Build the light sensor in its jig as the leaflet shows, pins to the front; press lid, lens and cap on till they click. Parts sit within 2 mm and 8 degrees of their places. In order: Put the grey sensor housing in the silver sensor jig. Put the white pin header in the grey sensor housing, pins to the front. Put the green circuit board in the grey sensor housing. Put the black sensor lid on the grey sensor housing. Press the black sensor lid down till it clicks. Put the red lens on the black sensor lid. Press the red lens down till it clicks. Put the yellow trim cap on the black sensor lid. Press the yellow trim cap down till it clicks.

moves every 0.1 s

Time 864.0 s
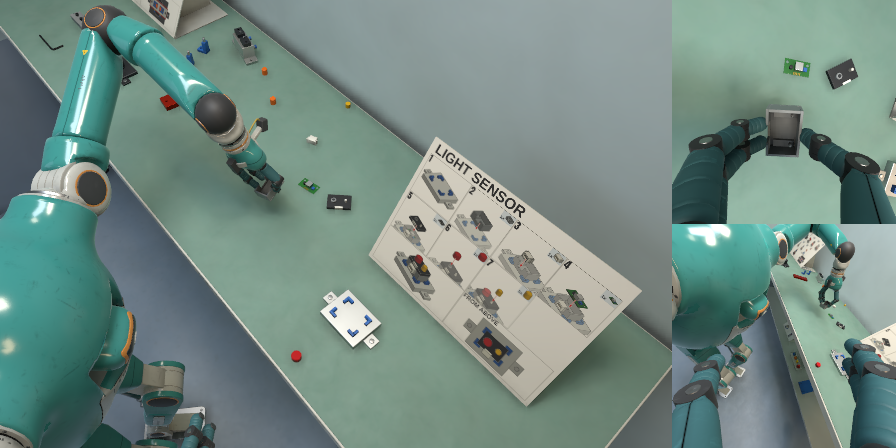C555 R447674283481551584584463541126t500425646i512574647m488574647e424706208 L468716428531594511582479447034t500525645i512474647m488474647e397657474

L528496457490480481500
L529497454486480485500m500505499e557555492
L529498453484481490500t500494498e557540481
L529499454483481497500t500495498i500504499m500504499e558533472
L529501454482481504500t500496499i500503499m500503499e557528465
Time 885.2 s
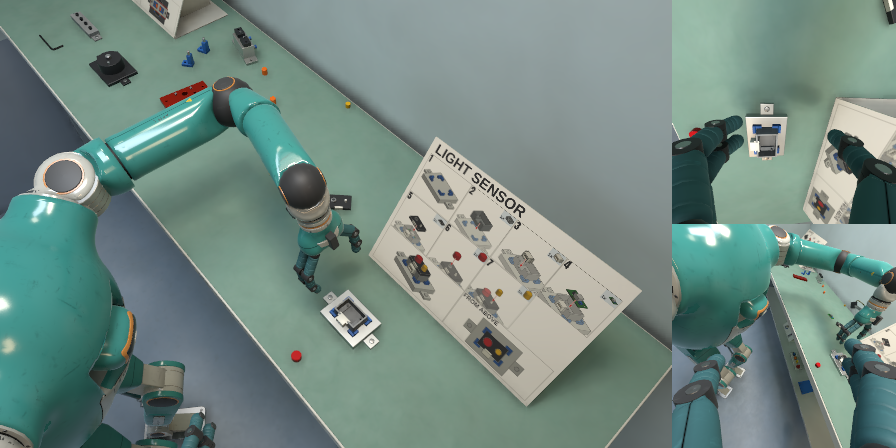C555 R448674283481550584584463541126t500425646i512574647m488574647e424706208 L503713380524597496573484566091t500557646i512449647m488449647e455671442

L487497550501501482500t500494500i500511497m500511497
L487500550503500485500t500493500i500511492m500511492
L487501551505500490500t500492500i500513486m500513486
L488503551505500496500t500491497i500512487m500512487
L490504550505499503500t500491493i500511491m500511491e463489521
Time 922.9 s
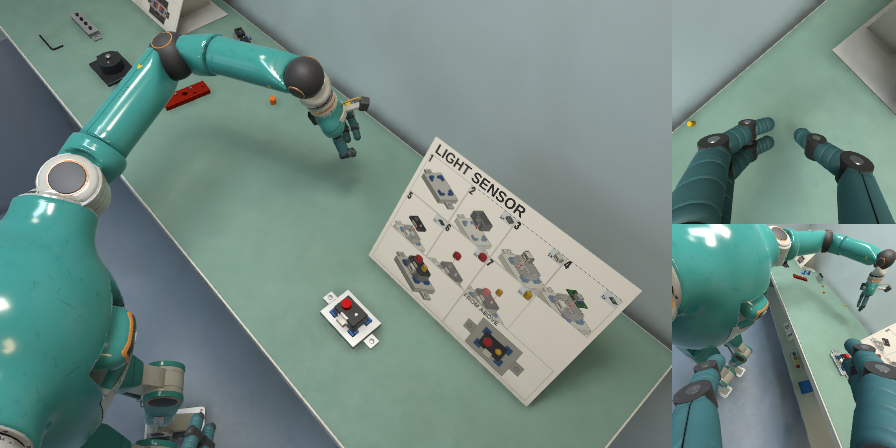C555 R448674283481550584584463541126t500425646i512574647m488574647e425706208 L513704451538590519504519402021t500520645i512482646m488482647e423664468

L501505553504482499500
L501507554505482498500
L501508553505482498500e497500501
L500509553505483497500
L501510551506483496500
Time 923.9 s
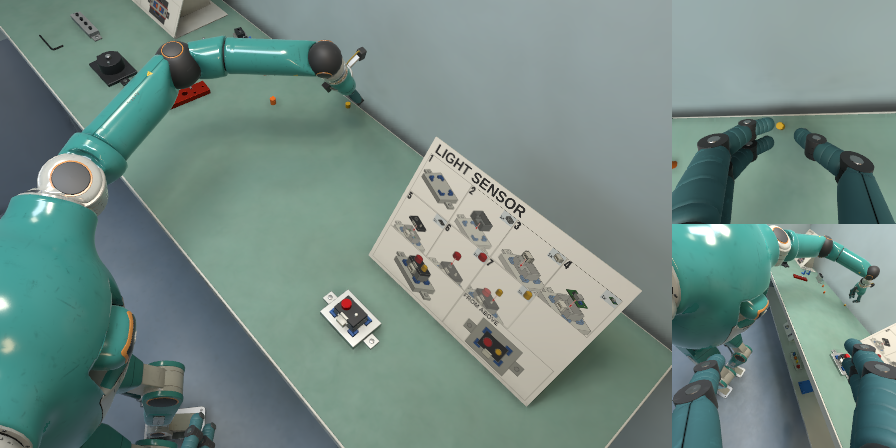C555 R448674283481550584584463541126t500425646i512574647m488574647e424706208 L514717507525580555565529429021t500520645i512482646m488482647e425670468

L501525522505490495500
L500520512503493496500
L500514505502496497500
L500507501501498499500
L501503500
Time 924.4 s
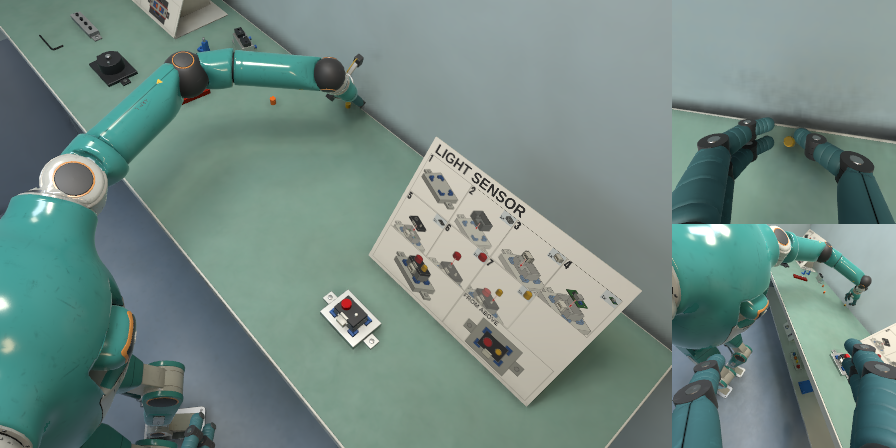C555 R448674283481550584584463541126t500425646i512574647m488574647e424706208 L514727514522576562574528439021t500520645i512482646m488482647e428675468

hold
hold
hold
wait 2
L499506500
L499511500
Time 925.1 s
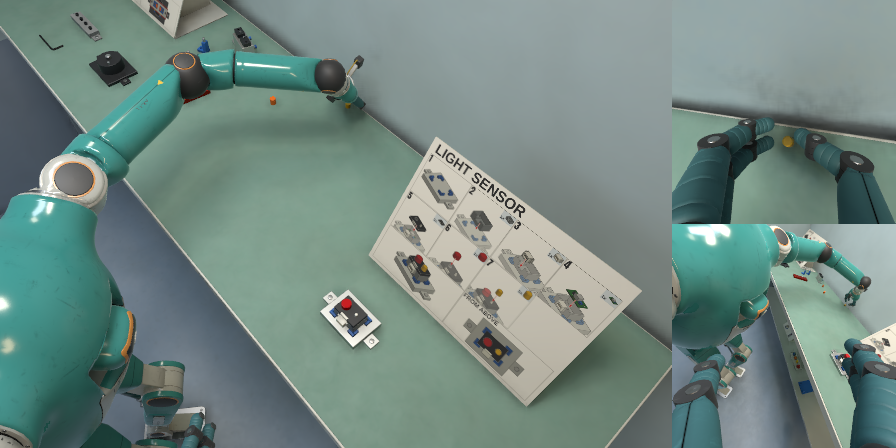C555 R448674283481550584584463541126t500425646i512574647m488574647e424706208 L514728514522576562574528439021t500520645i512482646m488482647e428675467

L500513500
L500513500
L500511500
L500508500
L500504500
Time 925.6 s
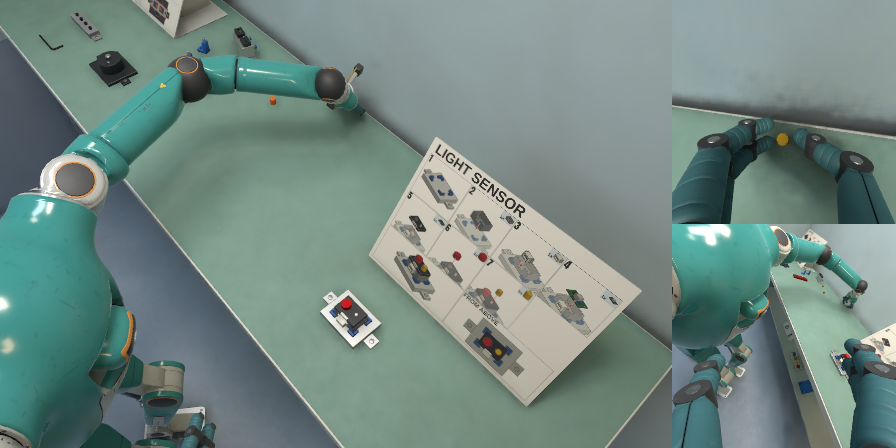C555 R447674283481550584584463541126t500425646i512574647m488574647e424706208 L514733513522576562574528439020t500519645i512482646m488482647e428678467

L499504501t500501501
hold
Lt500497501i500504500m500505500
hold
Lt500497501i500504500m500505500
Lt500497501i500504500m500505500
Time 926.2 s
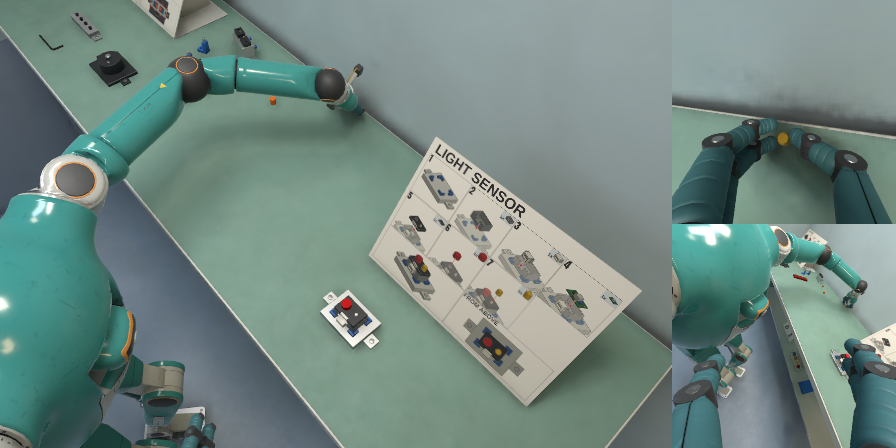C555 R448674283481550584584463541126t500425646i512574647m488574647e424706208 L514733513523576561574527439011t500514645i512485646m488486647e428678467

Lt500497501i500504500
Lt500501500i500499500m500501499
Lt500498499i500501499m500504498
Lt500495497i500503498m500506497
Lt500493497i500505498m500507497
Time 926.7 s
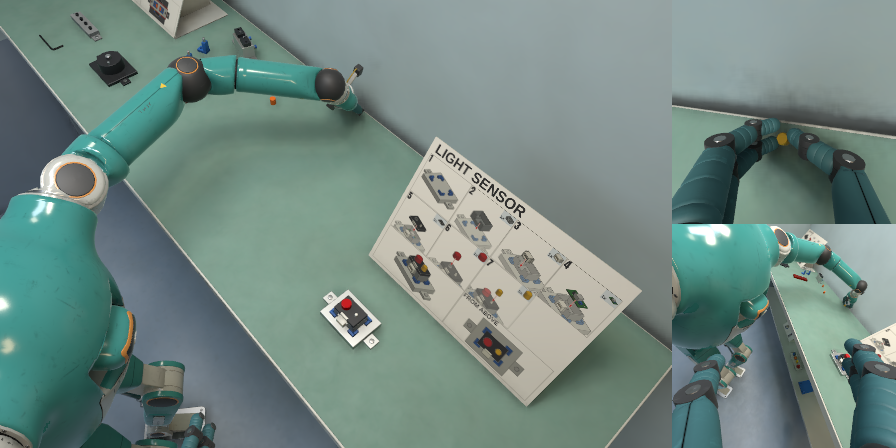C555 R448674283481550584584463541126t500425646i512574647m488574647e424706208 L514734514522576562574528439006t500512644i512489645m488487646e428678467

hold
Lm500507498
L499501500
L500499500
L500496500
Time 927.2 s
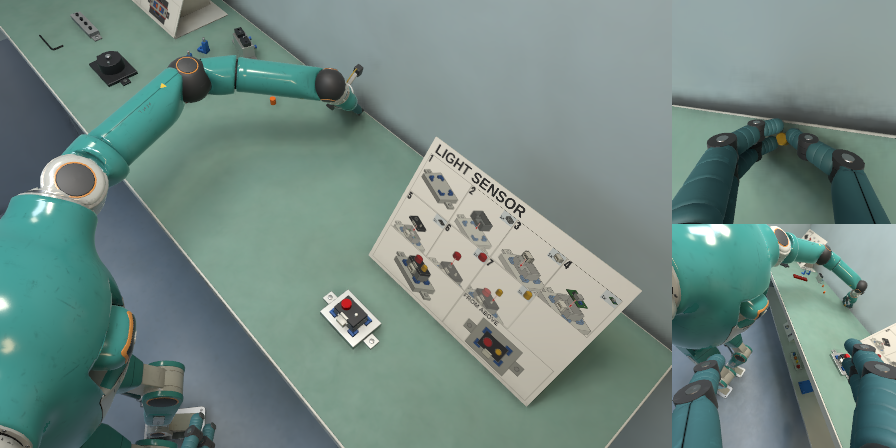C555 R448674283481550584584463541126t500425646i512574647m488574647e424706208 L514733514522576562574528439004t500511644i512491644m488487647e428678467

L500493500t500496499
L500490500t500499500i500498501m500506498
L500492500t500500501i500497501m500505498
L500496500t500499500
Lm500504499
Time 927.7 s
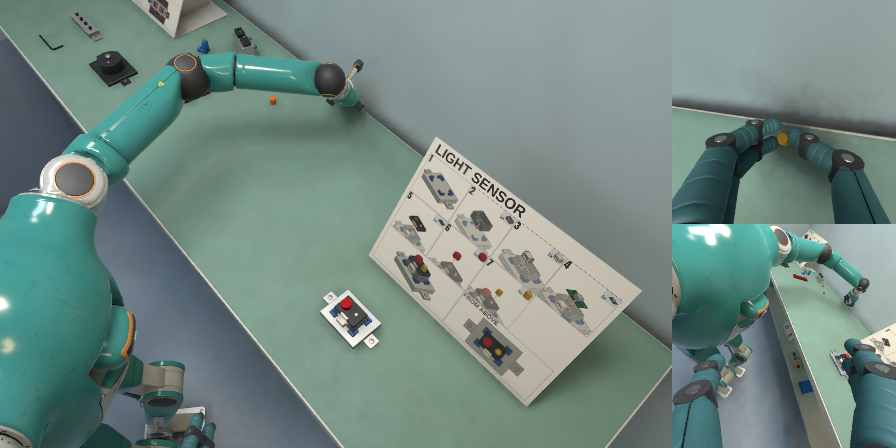C555 R448674283481550584584463541126t500425646i512574647m488574647e424706208 L514730514522576562574528439007t500513645i512489645m488488646e428677467

Lt500497499i500500501
hold
L500495499500501500500
L500487497499503501500
L500477488498506502500
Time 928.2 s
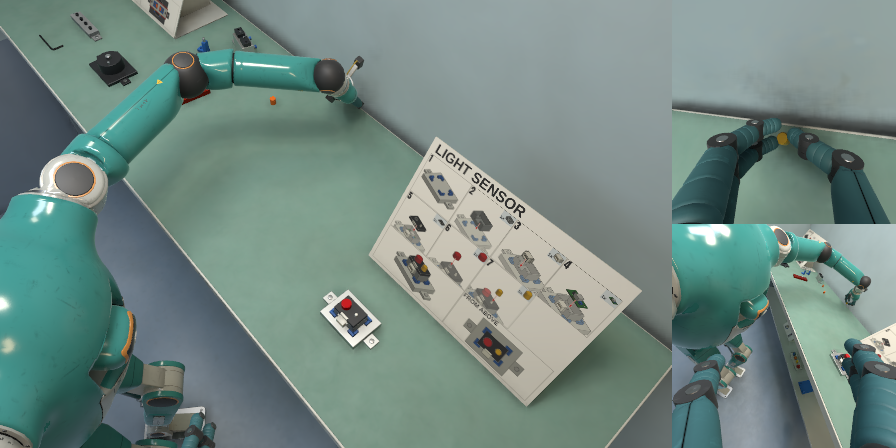C555 R448674283481550584584463541126t500425646i512574647m488574647e424706208 L514726512523576560572528437007t500512645i512489646m488487647e427675468

L500470475496510504500
L499470464496512504500
L500473455496514504500t500496498i500501499m500506498
L500479451496514504500t500495498i500502499e494485500
L500483449495514504500m500507498
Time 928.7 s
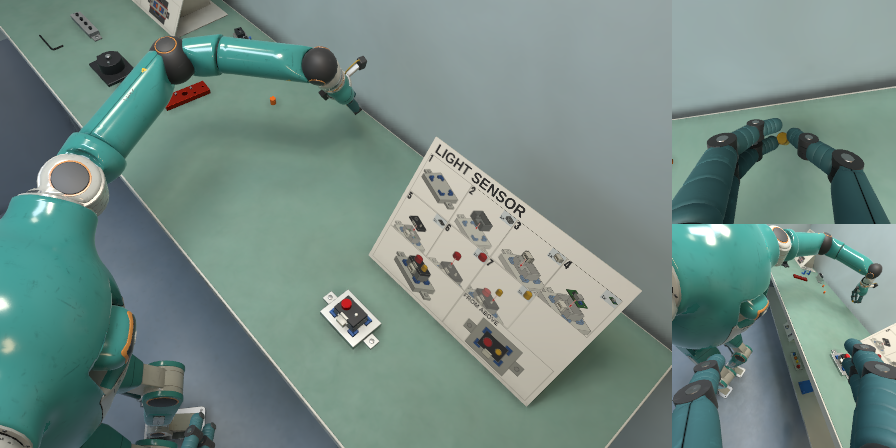C555 R448674283481550584584463541126t500425646i512574647m488574647e424706208 L514712490531582548553528420006t500512645i512490645m488487647e422667469

L500486447496515504500t500494498i500502500
L500488447496515503500i500503499m500508497
L501490446496515502500t500493497m500509496
L501492446496515502500m500510496
L500493446497515502500t500494498m500509497
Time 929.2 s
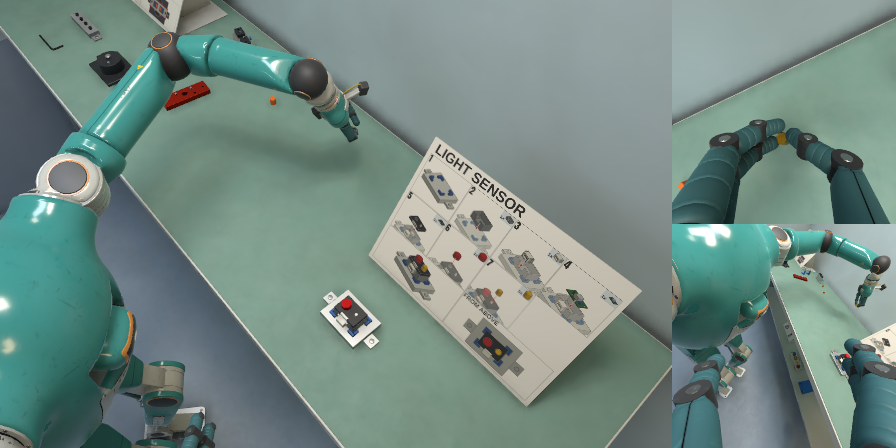C555 R448674283481550584584463541126t500425646i512574647m488574647e425706208 L514707461538586533526524407003t500511645i512493644m488487647e422665469

L500494446497515501500t500497499i500498501m500507498
L500495446498515500500t500498499m500506498
L500497445498515500500t500498499
L500498446498515500500e512498493
L500499445498516499500
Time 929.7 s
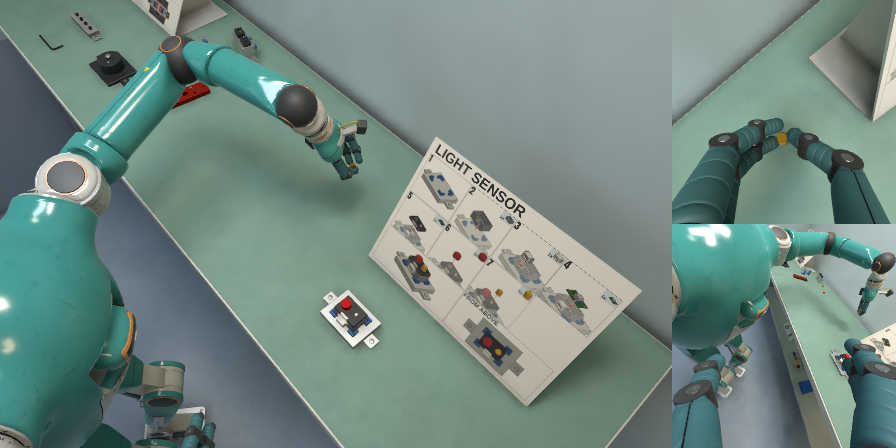C555 R448674283481550584584463541126t500425646i512574647m488574647e425706208 L514705431546587519499521402005t500512645i512491645m488487647e428664466

L500499446498515498500
L500500445498515498500
L500501445499515498500
L500502445500516497500
L500503446500515496500e520503485
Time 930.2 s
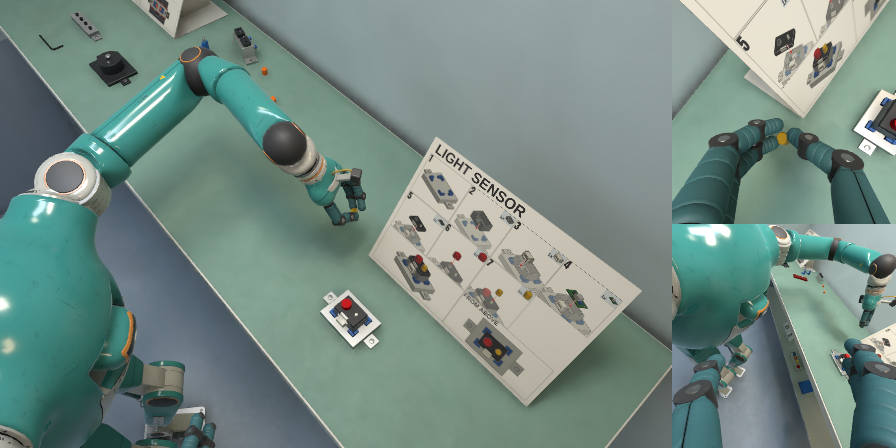C555 R448674283481550584584463541126t500425646i512574647m488574647e425706208 L514705401553585503473521406005t500512645i512491645m488487647e438666459

L500505446499515496500e520504484
L500507446499515496500e522505480
L500508446500515495500
L500509447500515494500
L499514449501514494500
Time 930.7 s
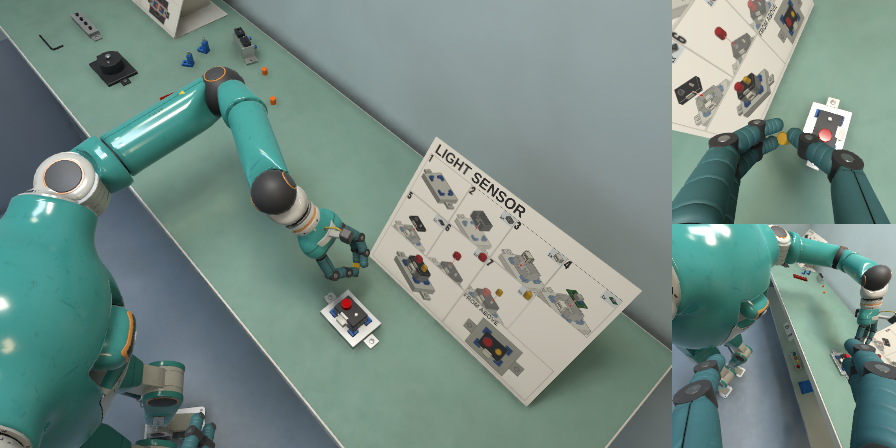C555 R448674283481550584584463541126t500425646i512574647m488574647e424706208 L514709372559580488450525417005t500512645i512491645m488487647e450670448

L500516454501512494500
L500517464501510495500
L500516476500508496500
L500514488500505497500
L500510495500503498500
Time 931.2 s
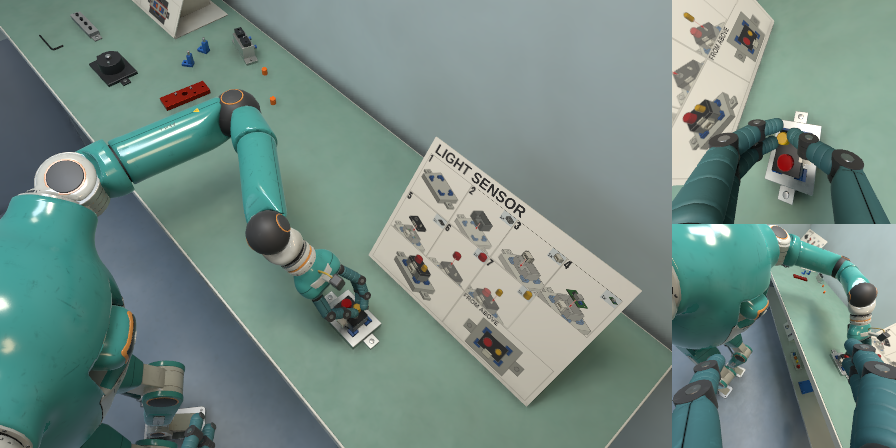C555 R448674283481551584584463541126t500425646i512574647m488574647e424706208 L514717357563575480441530425005t500512645i512491645m488487647e457676440

L500505498
hold
hold
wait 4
L499503500502500500500
L499506500503501499500
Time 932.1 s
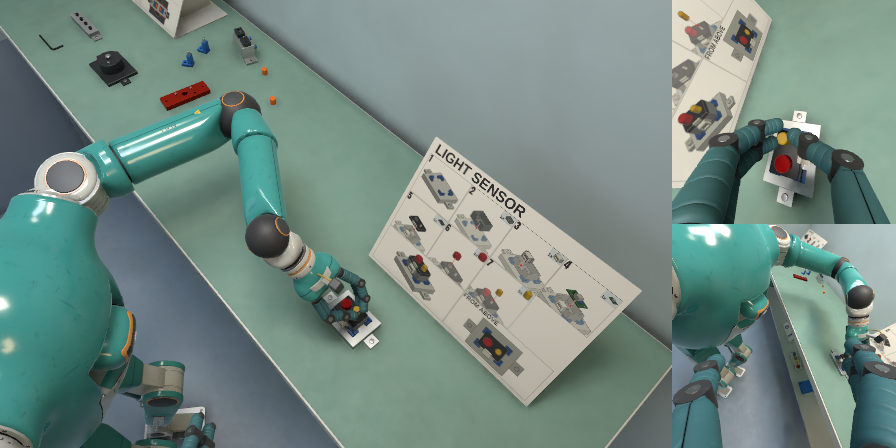C555 R448674283481550584584463541126t500425646i512574647m488574647e424706208 L513719357563575481440532426005t500512645i512491645m488487647e457677440

L499506499
L499505500501500500500
L500504500
L500504500
L500504500
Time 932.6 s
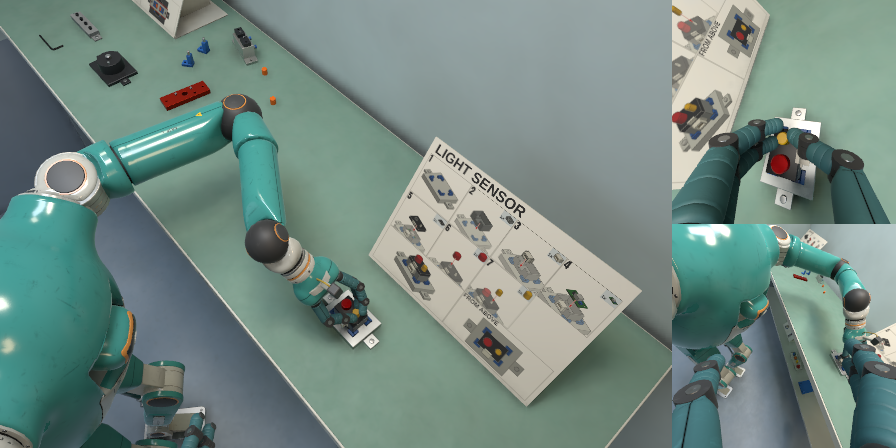C555 R448674283481550584584463541126t500425646i512574647m488574647e424706208 L513722357563575482440533427005t500512645i512491645m488487647e457678439

L500504500
hold
hold
hold
Lt500499500m500503499
Lt500501500m500501500
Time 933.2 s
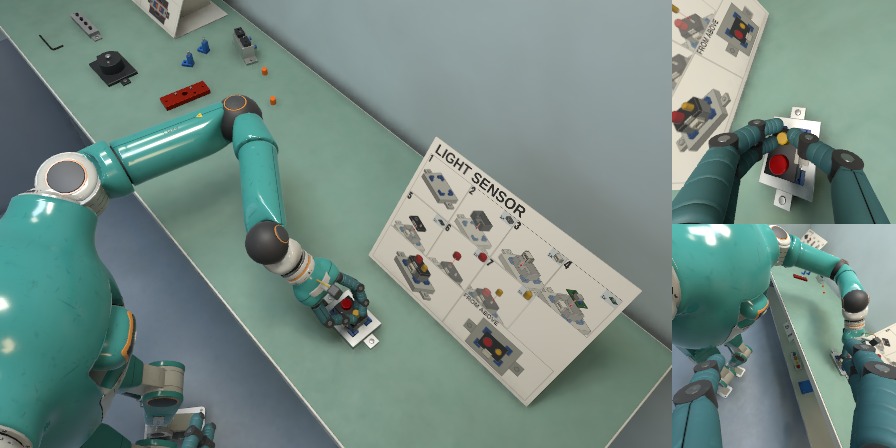C555 R448674283481550584584463541126t500425646i512574647m488574647e424706208 L513722357563575482440533427006t500512645i512491645m488487647e457679439

Lt500502500i500498500m500498500
Lt500503500i500497500m500497500
L500500500t500504500i500495500m500496500
Lt500504500m500496500
Lt500504500i500497500
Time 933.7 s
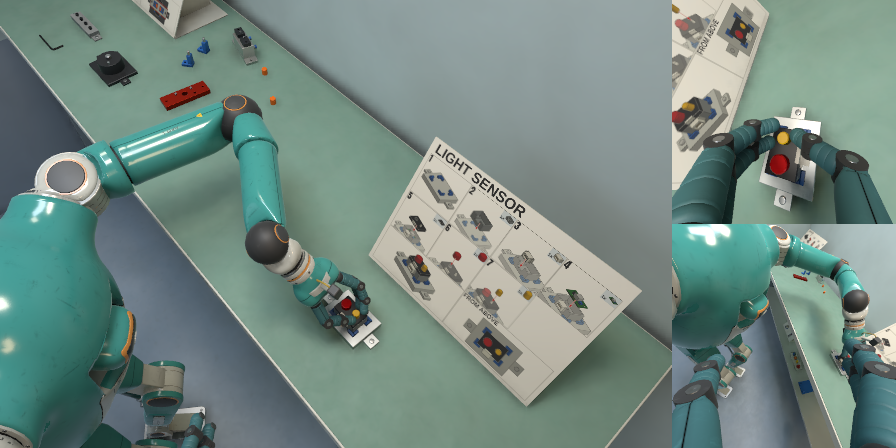C555 R448674283481550584584463541126t500425646i512574647m488574647e424706208 L513722357563575482440533427014t500515645i512487645m488483647e457679439

Lt500504500
L500499500
L500498500
L500492500t500502501
L500484500t500500501i500499501
